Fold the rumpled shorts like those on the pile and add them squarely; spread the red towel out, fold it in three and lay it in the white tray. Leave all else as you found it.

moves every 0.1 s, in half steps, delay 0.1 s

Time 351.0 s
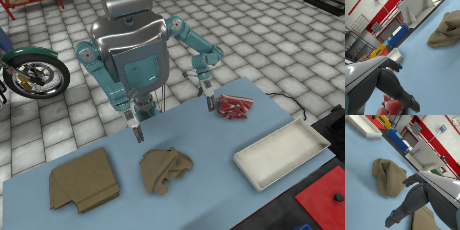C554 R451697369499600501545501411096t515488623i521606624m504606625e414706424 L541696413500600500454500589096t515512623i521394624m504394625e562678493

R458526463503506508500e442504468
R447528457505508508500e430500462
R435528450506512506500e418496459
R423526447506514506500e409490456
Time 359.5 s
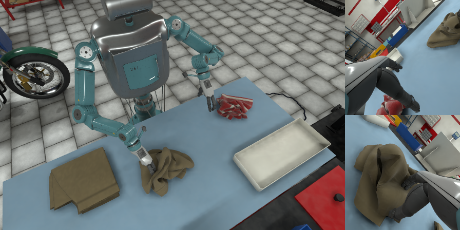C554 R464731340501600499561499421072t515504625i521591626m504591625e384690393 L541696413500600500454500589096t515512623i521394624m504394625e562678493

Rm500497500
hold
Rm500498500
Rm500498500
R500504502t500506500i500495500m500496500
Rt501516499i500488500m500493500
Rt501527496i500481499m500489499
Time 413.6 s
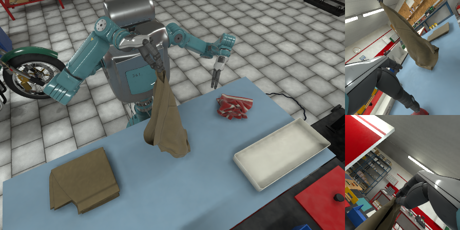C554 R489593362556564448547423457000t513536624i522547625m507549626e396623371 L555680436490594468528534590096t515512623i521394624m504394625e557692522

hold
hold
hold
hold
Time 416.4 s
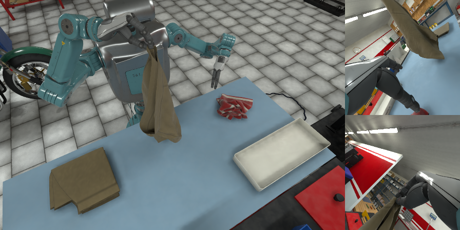C554 R482577369578558478556419484000t513536624i521547625m508549626e389626371 L555680436490594468528534590096t515512623i521394624m504394625e557692522

R491492511500470498500
R491494511500470498500
R491496511500468500500
R491496511500468500500
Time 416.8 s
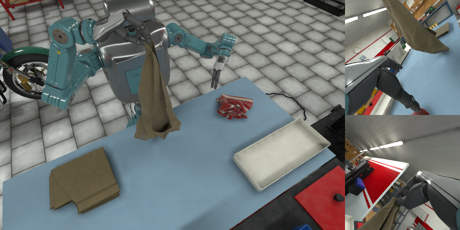C554 R480575372582557496557418497000t513536624i521547624m508549626e390629370 L555680436490594468528534590096t515512623i521394624m504394625e557692522

R493496512500470500500
R493496510500470500500
R493496510500470500500
R495496510500470500500
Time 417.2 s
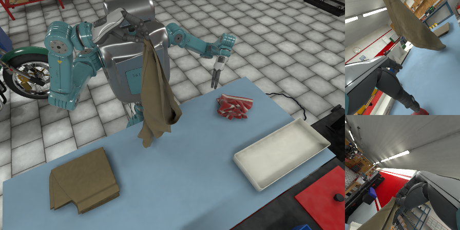C554 R479574375581557515556418510000t513536624i521547624m508549626e395631369 L555680436490594468528534590096t515512623i521394624m504394625e557692522

R495496510500470502500
R495496510500470502500e526490506
R493496510500470500500e528490506
R493498510500470500500e532486506
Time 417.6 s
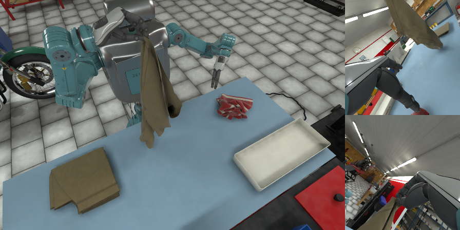C554 R477574377575557532553418522000t513536624i521546624m508549626e402630370 L555680436490594468528534590096t515512623i521394624m504394625e557692522

R497498510500470500500e534484508
R497496510500470500500e531482510 Le500500502
R495498510500470500500
R496498508500470500500
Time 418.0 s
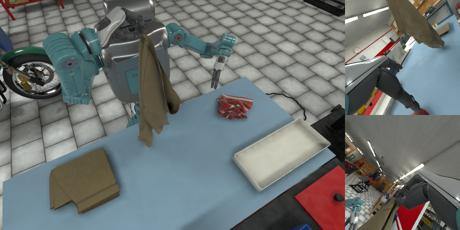C554 R476573380565557550545418535000t512536624i521546624m508549626e410626372 L555680436490594468528534590096t515512623i521394624m504394625e557692523

R498498508500472500500
R499500508500476502500
R498500506500480502500
R498498504500486500500
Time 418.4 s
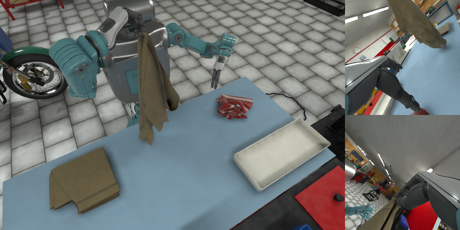C554 R475573382556558560539418542000t512536624i521546624m508549626e415622375 L555680436490594468528534590096t515512623i521394624m504394625e557691523

R498498502500492500500
hold
hold
hold
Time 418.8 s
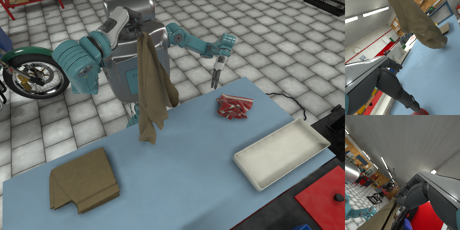C554 R475573382552557563537418544000t512536624i521546624m508549626e417620376 L555680436490594468528534590096t515512623i521394624m504394625e557692523

hold
hold
hold
hold
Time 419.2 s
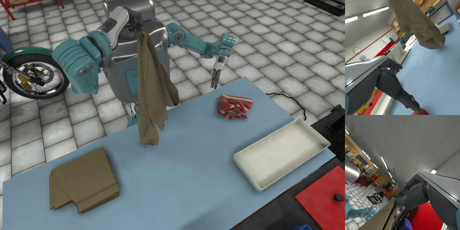C554 R475573382553558563537418544000t512536624i521546624m508549626e417619376 L555680436490594468528534590096t515512623i521394624m504394625e557692523

R500500500
hold
hold
hold
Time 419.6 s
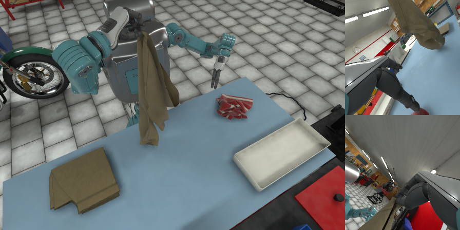C554 R475573382553558563537418544000t512536624i521546624m508549626e417620376 L555680436490594468528534590096t515512623i521394624m504394625e557692523

hold
hold
hold
hold
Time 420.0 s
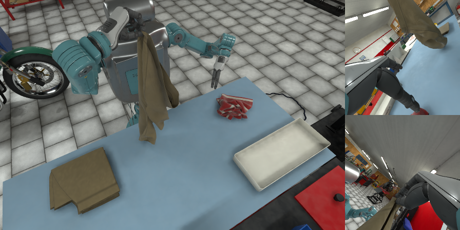C554 R475573382553558563537418544000t512536624i521546624m508549626e417620376 L555680436490594468528534590096t515512623i521394624m504394625e557692523

hold
hold
hold
hold
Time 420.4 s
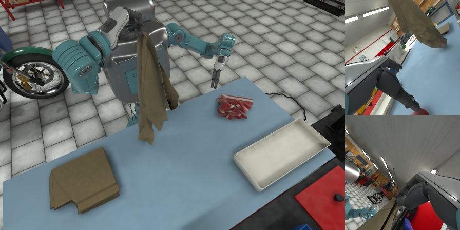C554 R475573382553558563537418544000t512536624i521546624m508549626e417620376 L555680436490594468528534590096t515512623i521394624m504394625e557692523

hold
hold
hold
hold
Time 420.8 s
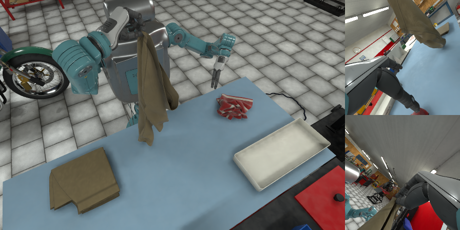C554 R475573382553558563537418544000t512536624i521546624m508549626e417620376 L555680436490594468528534590096t515512623i521394624m504394625e557692523

hold
hold
hold
hold
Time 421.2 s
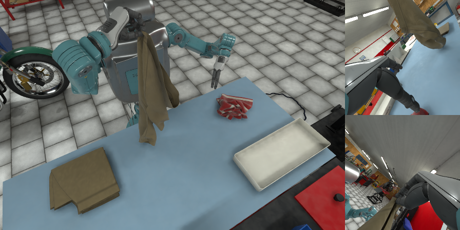C554 R475573382553558563537418544000t512536624i521546624m508549626e417620376 L555680436490594468528534590096t515512623i521394624m504394625e557692523

hold
hold
hold
hold
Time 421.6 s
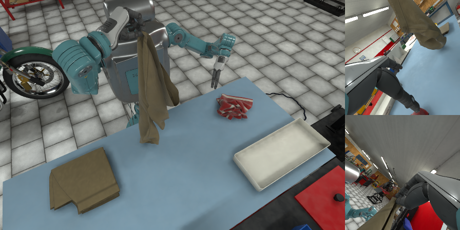C554 R475573382553558563537418544000t512536624i521546624m508549626e417620376 L555680436490594468528534590096t515512623i521394624m504394625e557692523

hold
hold
hold
hold
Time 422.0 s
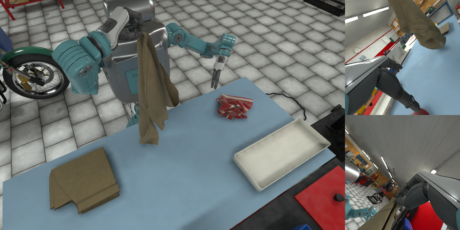C554 R475573382553558563537418544000t512536624i521546624m508549626e417620376 L555680436490594468528534590096t515512623i521394624m504394625e557692523

hold
hold
hold
hold
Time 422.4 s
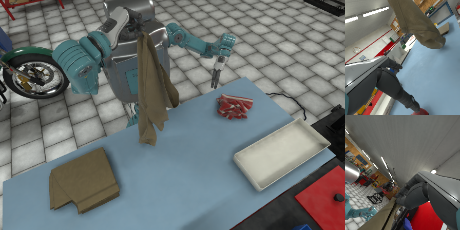C554 R475573382553558563537418544000t512536624i521546624m508549626e417620376 L555680436490594468528534590096t515512623i521394624m504394625e557692523

hold
hold
hold
hold
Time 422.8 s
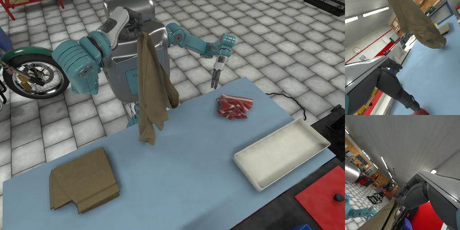C554 R475573382553558563537418544000t512536624i521546624m508549626e417620376 L555680436490594468528534590096t515512623i521394624m504394625e557692523

hold
hold
hold
hold
L499484488504500506500t500496501i500505501m500505500
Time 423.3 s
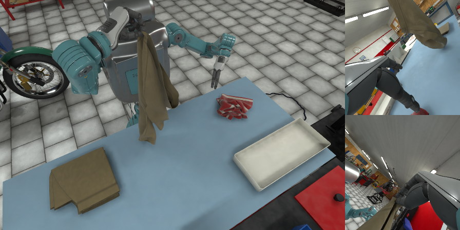C554 R475573382553558563537418544000t512536624i521546624m508549626e417620376 L555680436490594468528534590096t515512623i521394624m504394625e557692523

L496468474507500512500t500490501i500510501m500511500
L493452459511500519500t500489501i500512501m500512500
L487442451515500523500t500488500i500512500m500512500e555428451
L481438445516500525500t500488500i500511500m500512500e552420445
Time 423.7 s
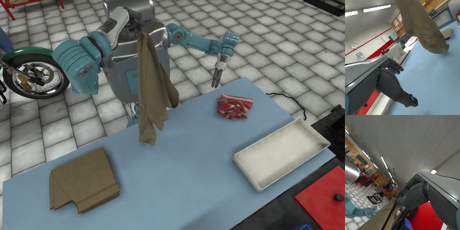C554 R475573382553558563537418544000t512536624i521546624m508549626e417620376 L553673430480594474525531592082t515502624i521406626m504405625e564684518

L480440443516500527500t500488500i500511500m500512500e539438428
L474440438516500529500t500487500i500511500m500512500e522468399
L466442434518500531500t500488500i500511500m500512500
L458446431518500529500t500489500i500510500m500510500
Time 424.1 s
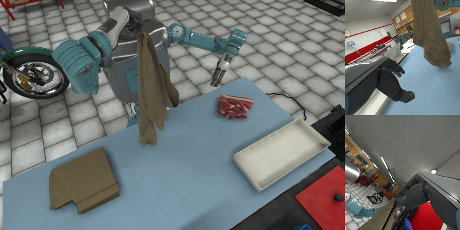C554 R475573382553558563537418544000t512536624i521546624m508549626e417620376 L546659416458590488519521596050t515486624i521421626m504421625e573670496

L454452433518500529500t500497500i500503500m500502500
L448458433516500527500t500502500i500501500m500501500
L442464430514500525500t500498500i500502500m500502500
L434468430513498523500t500493499i500507499m500504499
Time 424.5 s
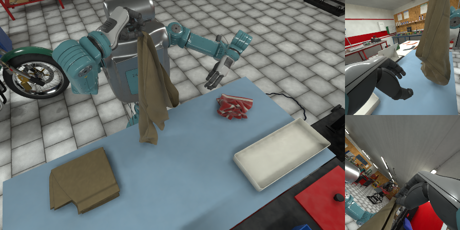C554 R475573382553558563537418544000t512536624i521546624m508549626e417620376 L535649402441581500516512598042t515483624i521425626m504425625e570666475

L428470427513498523500t500499500i500501500m500501500
L428476431513500521500t500499500i500501500m500501500
L430482437513500519500i500498500
L439488448509500517500t500499500
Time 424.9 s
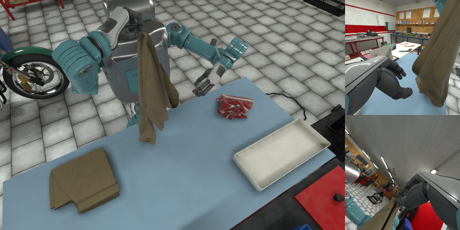C554 R475573382553558563537418544000t512536624i521546624m508549626e417620376 L521644389430571507515505599037t515480624i521428625m504427625e565663462

L450490461505498512500
L469496476503498508500
L487498491
hold
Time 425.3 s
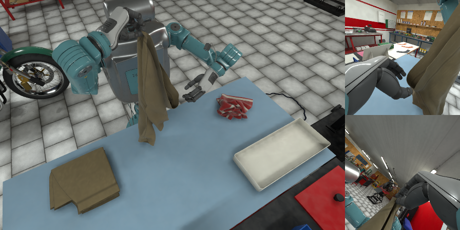C554 R475573382553558563537418544000t512536624i521546624m508549626e417620376 L512642382425565510514501599036t515479624i521428625m504428625e559662453

hold
hold
hold
hold
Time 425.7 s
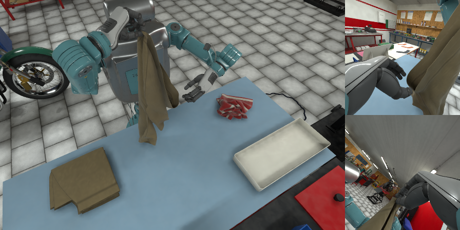C554 R475573382553558563537418544000t512536624i521546624m508549626e417620376 L512642382425565510514502599036t515479624i521428625m504428625e559662453

hold
hold
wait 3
L496504502
L490510501
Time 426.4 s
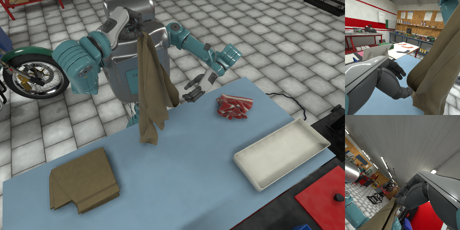C554 R475573382553558563537418544000t512536624i521546624m508549626e417620376 L512642382425565510514502599036t515479624i521428625m504428625e559662453

L482516503
L478520505
L474524506
L471526508500502500500
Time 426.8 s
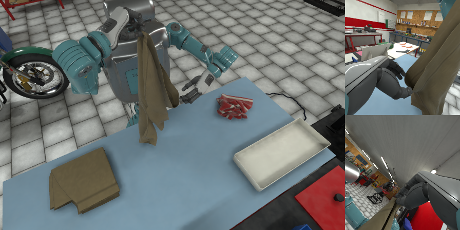C554 R475573382553558563537418544000t512536624i521546624m508549626e417620376 L509645382425565510514502599036t515479624i521428625m504428625e558665454

L471526508
L471524508
L474524506
L476522506
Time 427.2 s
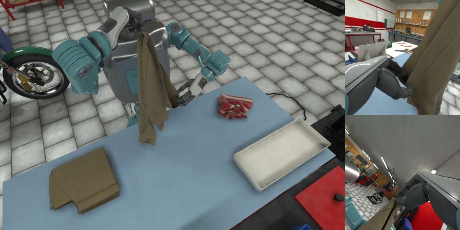C554 R475573382553558563537418544000t512536624i521546624m508549626e417620376 L502651384425565510515502599036t515479624i521428625m504428625e557670455

L480518505
L486512503
L492506501
hold
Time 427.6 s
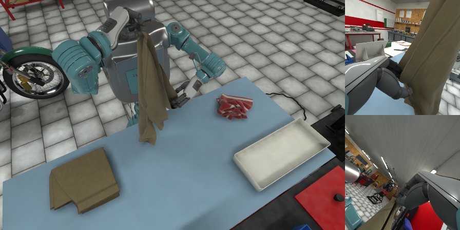C554 R475573382553558563537418544000t512536624i521546624m508549626e417620376 L498655385425565510515502599036t515479624i521428625m504428625e557672456

hold
hold
hold
hold
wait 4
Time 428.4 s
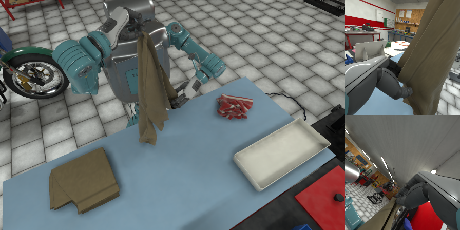C554 R475573382553558563537418544000t512536624i521546624m508549626e417620376 L498655385425565510515502599036t515479624i521428625m504428625e557672456

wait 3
Lt500498500i500501500m500502500
Lt500495500i500504500m500505500
hold
Lt500496500i500504500m500505500
Lt500496500i500504500m500505500
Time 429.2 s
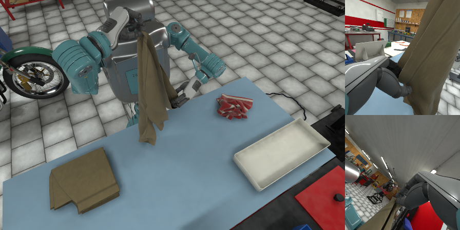C554 R475573382553558563537418544000t512536624i521546624m508549626e417620376 L498655385425565510515502599028t516475624i521431625m504432625e557672456

Lt500496500i500504500m500505500
Lt500496500i500504500m500505500
Lt499496500i500504500m500505500
Lt499496500i500504500m500505500
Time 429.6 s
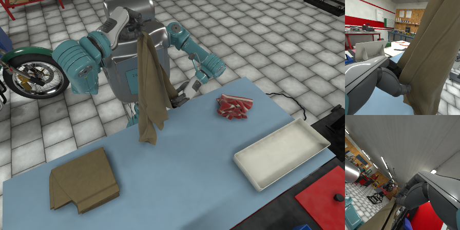C554 R475573382553558563537418544000t512536624i521546624m508549626e417620376 L498655385425565510515502599019t516470624i521436625m504438625e557672456

Lt500496500i500504500m500505500
Lt500496500i500504500m500505500
Lt500496500i500504500m500505500
Lt500496500i500504500m500505500
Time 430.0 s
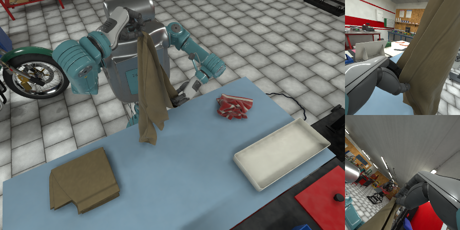C554 R475573382553558563537418544000t512536624i521546624m508549626e417620376 L498655385425565510515502599008t515465624i521441625m504445625e557672456

Lt500496500i500505500m500505500
Lt500495500i500505500m500505500
Lt500495500i500505500m500505500
Lt500495500i500505500m500505500
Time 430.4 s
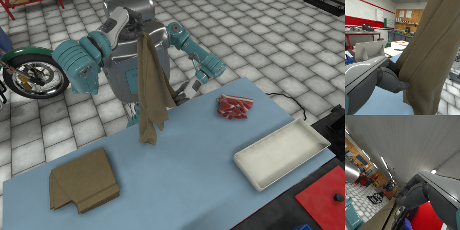C554 R475573382553558563537418544000t512536624i521546624m508549626e417620376 L498655385425565510515502599000t515462625i521446626m504449626e557672456

Lt500493499i500506499m500504499
Li500507499
Lt500491497m500504498
Lt502480493i498512495m501508496
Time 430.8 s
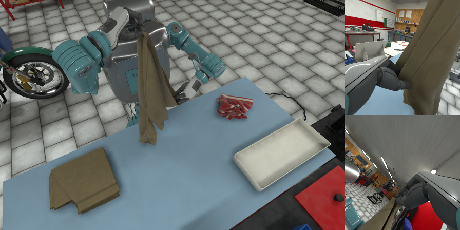C554 R475573382553558563537418544000t512536624i521546624m508549626e417620376 L498655385425565510515502599000t515462626i522448626m504451627e557672456

Lt503469487i498518492m501512494
Lt504466484i498519490m501512493
L500502498
hold
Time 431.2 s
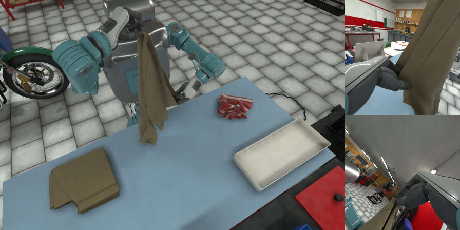C554 R475573382553558563537418544000t512536624i521546624m508549626e417620376 L498655385425565510515502599000t514461625i520450626m505452626e557672456

L500500498
hold
L498500498t504468485
L498500498502500500500
hold
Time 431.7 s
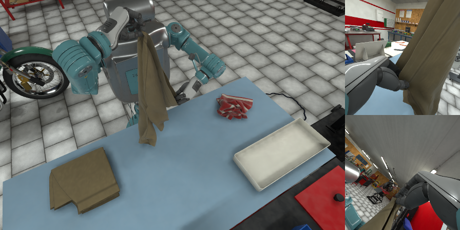C554 R475573382553558563537418544000t512536624i521546624m508549626e417620376 L498655384425565510515501599000t514461625i520449625m504452626e556672455

L500500500
L500500498
hold
hold
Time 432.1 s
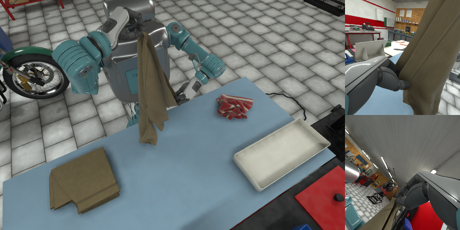C554 R475573382553558563537418544000t512536624i521546624m508549626e417620376 L498655384425565511515501599000t514461625i520449625m504452626e556672455

hold
L500500498
hold
L498502498
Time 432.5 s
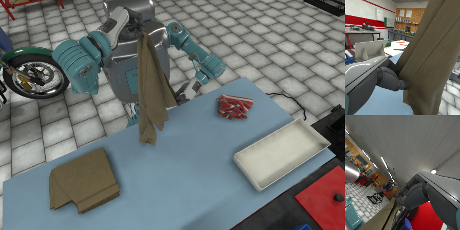C554 R475573382553558563537418544000t512536624i521546624m508549626e417620376 L498655384425565511515501599000t514461625i520449625m504452626e556672455

hold
L500500498
hold
L500500500
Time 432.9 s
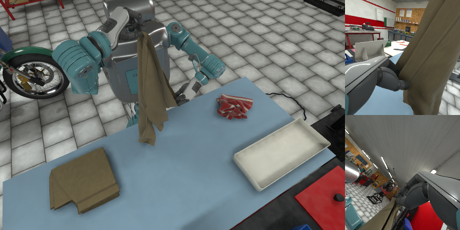C554 R475573382553558563537418544000t512536624i521546624m508549626e417620376 L498655383425565511515501599000t514461625i520449625m504452626e556672454

hold
hold
hold
hold
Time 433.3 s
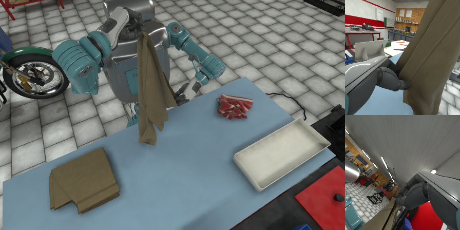C554 R475573382553558563537418544000t512536624i521546624m508549626e417620376 L498655383425565511515501599000t514461625i520449625m504452626e556672454

hold
hold
hold
hold
R494500494500506500500 L504492500496496498500
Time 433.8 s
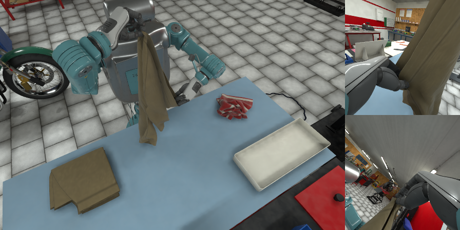C554 R475573382553558563537418544000t512536624i521546624m508549626e417620376 L498655383425565511515501599000t514461625i520449625m504452626e556672454

R491502487500514500500 L510484501494494494500
R485504479500520500500 L516476501491492491500
R482506475500524500500 L520470499487490487500
R478506471500528498500 L524466500485486485500
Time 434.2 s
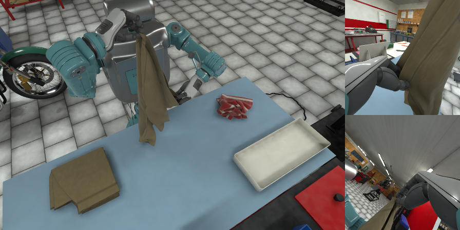C554 R473574379559558557542418539000t512536624i521546624m508549626e411624373 L500651383428569504510505599000t514461625i520449625m504452626e558669455

R476508468500532498500 L524464500485484485500
R474506468500534500500 L524464500485484485500
R476504468500534500500m497489494 L526464500485486483500
R476504468500532500500e444516492 L526466500485486483500
